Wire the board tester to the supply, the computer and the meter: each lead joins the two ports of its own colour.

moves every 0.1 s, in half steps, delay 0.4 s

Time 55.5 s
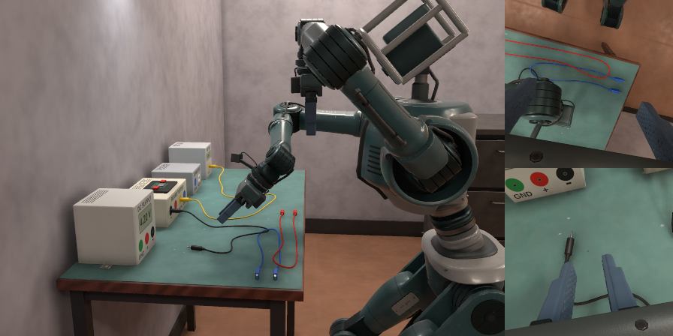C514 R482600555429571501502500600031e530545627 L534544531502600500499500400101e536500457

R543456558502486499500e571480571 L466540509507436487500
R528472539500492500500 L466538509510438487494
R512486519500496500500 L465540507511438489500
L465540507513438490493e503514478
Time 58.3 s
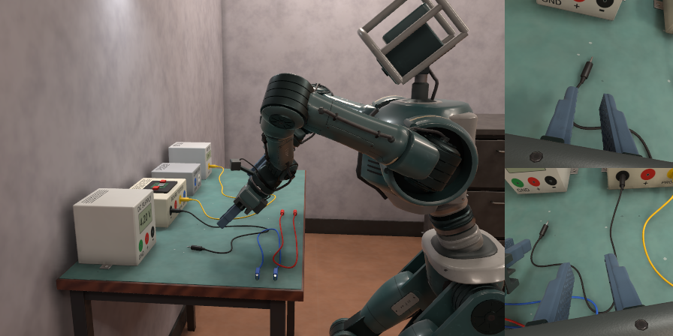C514 R499583577430571489485500599034e553536655 L478606540430571509512500599025e517522475

hold
L487508500500508500500
L474520503500520500500e495524474
L461534502500528500500e490554455
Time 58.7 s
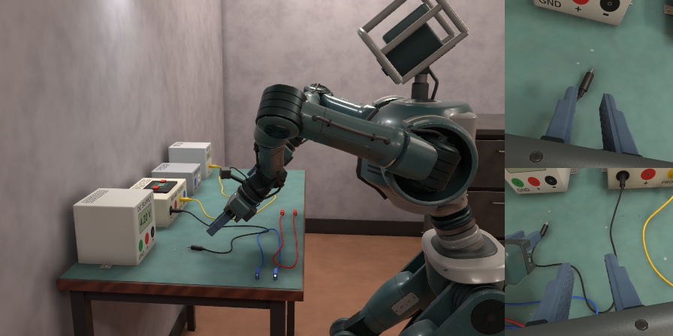C514 R499583576430570489485500599034e553536655 L474609541430571508511500599025e516525477

L456544502501532502500e490566452
L466542502501522502500e493552472
L480532503500510500500
L491518505500504500500
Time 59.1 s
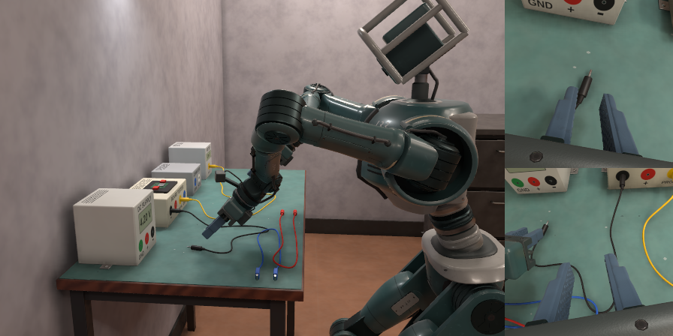C514 R499583577430570489485500599034e553536655 L469613541431571516523500597025e515531471

hold
hold
L502500499500500500475
hold
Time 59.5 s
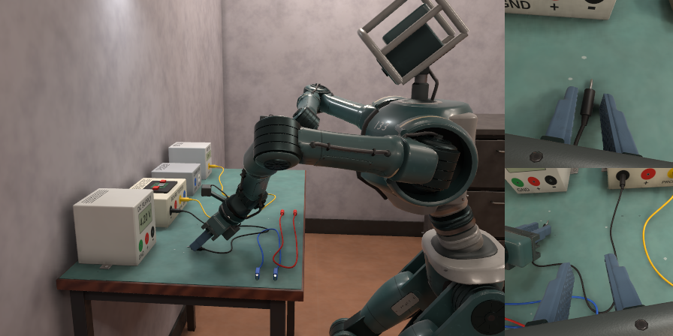C514 R499583577430571489485500599034e553536655 L464620542433571524534500594025e513539468

hold
hold
hold
hold
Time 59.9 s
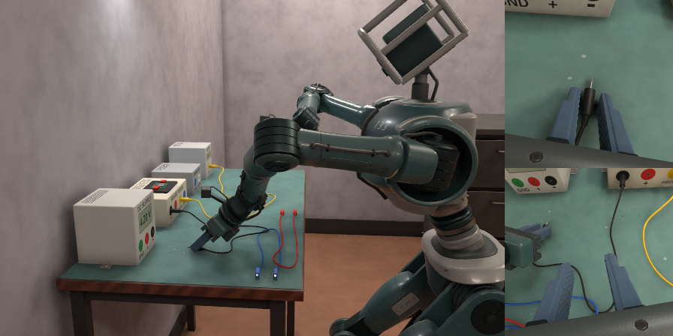C514 R499583576430570489485500599034e553536655 L464620542433571524534500594015e513539468

L498476501
L492452503500498500500
L475430507502488499500e507456512
L452426510500478500500e505456532
L428466516499470498500e495488558
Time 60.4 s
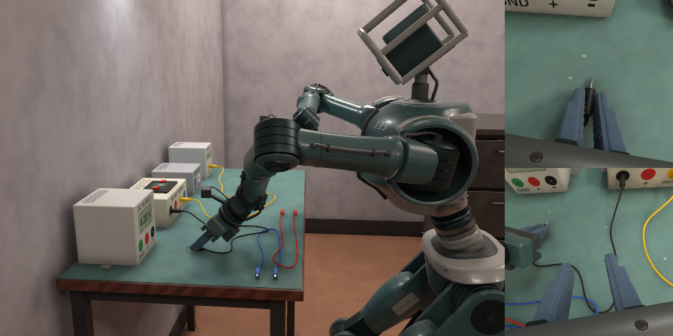C514 R499583576430571489485500599034e553536655 L464618542433570524534500594011e514538468

L417514517500470500500e484530574
L431538513500480500500
L457536506
L481520502
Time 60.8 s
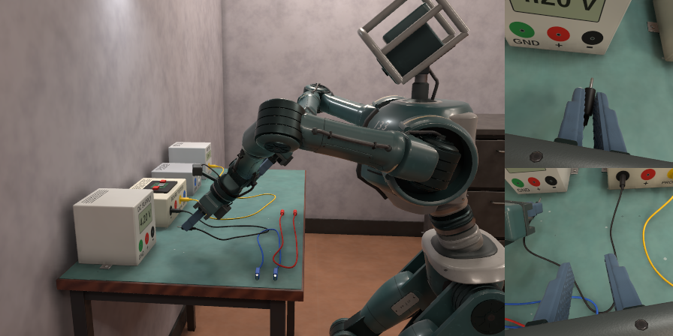C514 R499583576430570489485500599034e553536655 L454606544431571514520500598011e514531475

L494508499
L500502500501500502500
hold
hold
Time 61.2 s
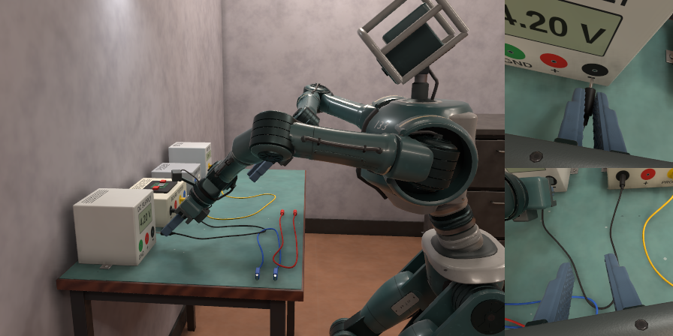C514 R499583576430571489485500599034e553536655 L443613546430571508511500599011e512538483

L500494503
L498488504
L494490502499498498500
L488498501
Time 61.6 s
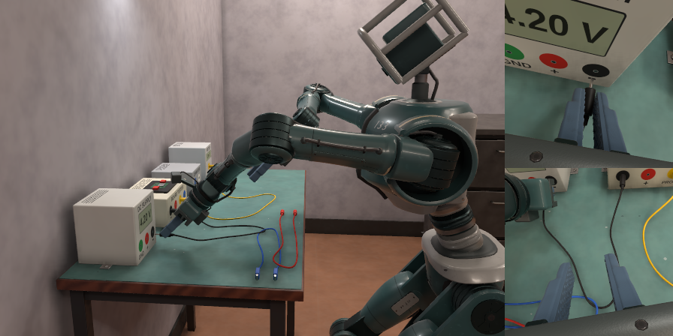C514 R499583576430571489485500599034e553536655 L443613546430571508511499599011e512538482

L484500502501500502500
L484498502
L483496501500500503500
L478496502
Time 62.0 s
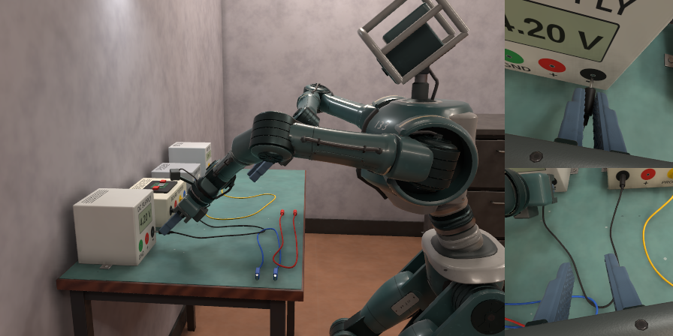C514 R499583576430570489485500599034e553536655 L442611546430571507510500600011e512538483

L476496501501500504500
L474496503
L476496501
hold
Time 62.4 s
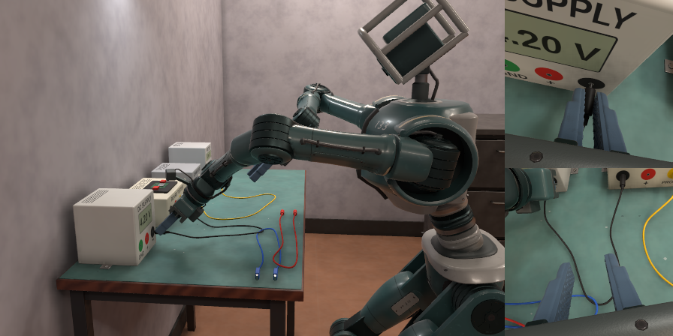C514 R499583576430570489485500599034e553536655 L440611547430571507510500600011e512539485

L493496501500500503500
L502498499
L504498499501500502500
hold
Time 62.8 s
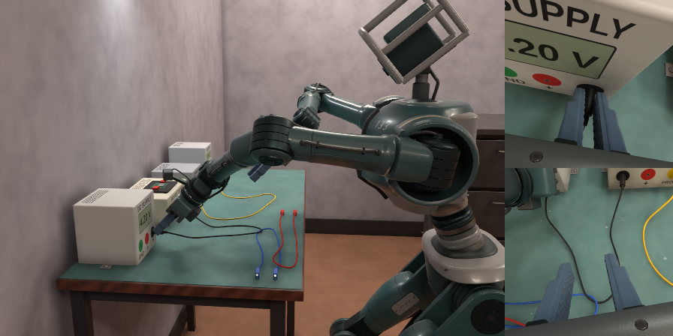C514 R499582576430570489485500599034e553536655 L438611547430571507510500600011e512540485

hold
L501500502500500500515
L501496502
L509478498e503478498
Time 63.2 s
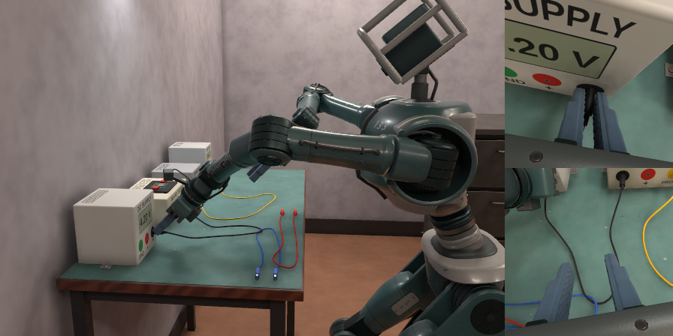C514 R499583577430571489485500599034e553536655 L438611547430571507510500599011e512540485

L521460491499498498500
L541446471498484491500
L555446447500468484500
L562466423501454479500
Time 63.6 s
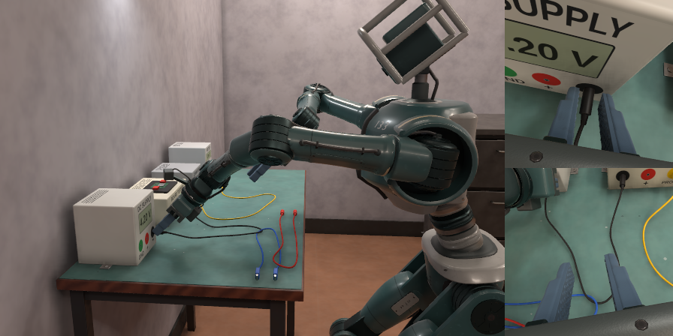C514 R499583576430571489485500599034e553536655 L439610547430571508510500599026e512538484

L564492409503446472500
L561502403506442469500e511482456
L561504403509440470500e513484449
L563504402512440473500
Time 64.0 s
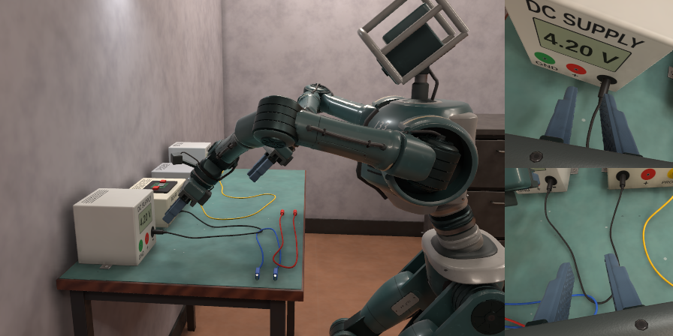C514 R499583576430570489485500599034e553536655 L450599536437577493489499599026e515528477

L563504402516440475500
L565504401517440476500
L563504402520440477500
L564504404522438480500
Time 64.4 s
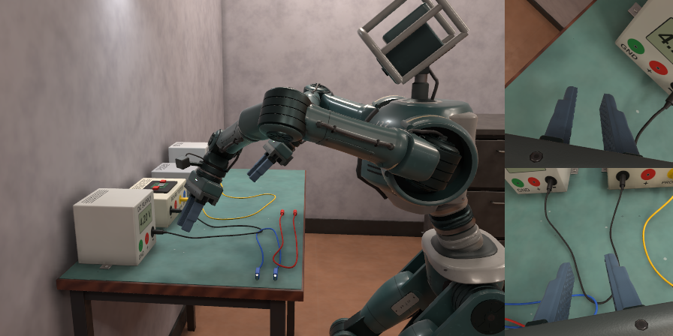C514 R499583577430570489485500599034e553536655 L462599518458588478452499588026e517525469

L564504404525440483500
L564504404526442487500e572518395
L566506402525444490500e586524396
L564510404521454494500
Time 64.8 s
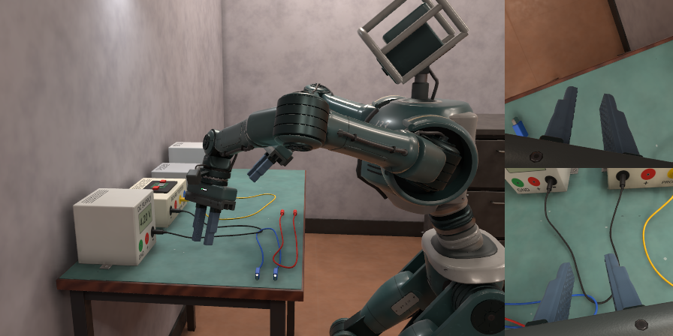C514 R499583577430571489485500599034e553536655 L477600494487597480415500553026e525527445

L561514409515468496500
L548514429508484497500
L533512451502494499500e551538465
L514508476
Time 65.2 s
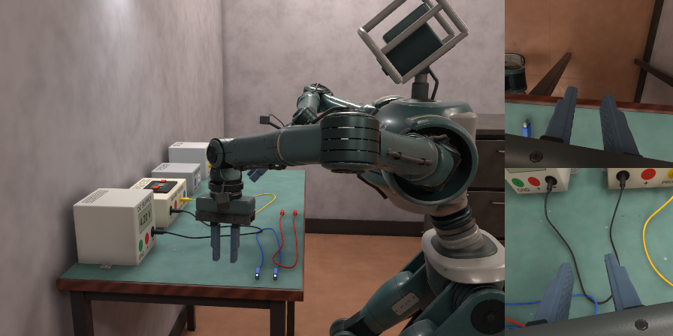C514 R499583576430570489485500599034e553536655 L491601473499600496401499516026e544532422

L504504492
hold
L500500500
hold
